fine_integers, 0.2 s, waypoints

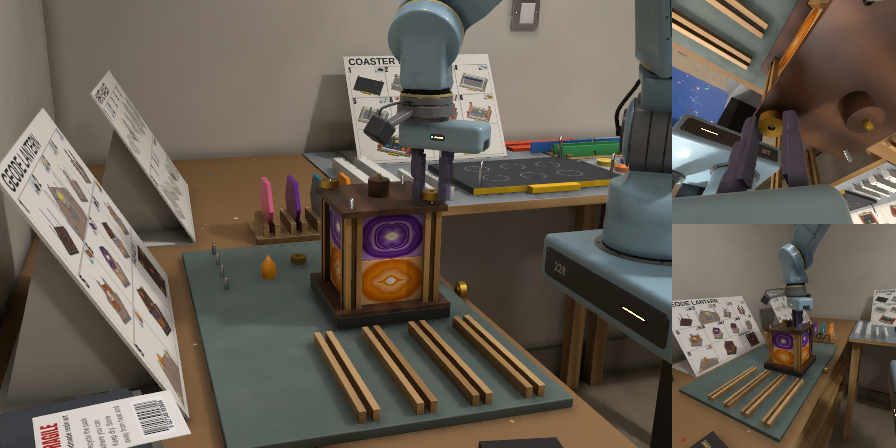R 465 66 182, 0 0 -100, 72 -70 0, 22. Base. Camera 806 905 406, -25 -92 -29, -97 26 0
46465,6582,18180,-28933,-12214,7,2213,0,0,0

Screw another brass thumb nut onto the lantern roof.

45981,6287,18080,-31027,-4851,2,29,4,14,0
